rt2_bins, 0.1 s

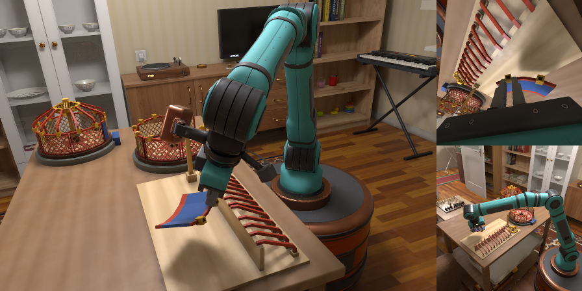R 833 19 127, -20 -35 -91, 95 17 -28, 12. Base. Camera 1317 313 489, -80 -45 -40, -47 88 -6

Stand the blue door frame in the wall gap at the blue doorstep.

0 128 127 128 143 129 129 255 128 128 128
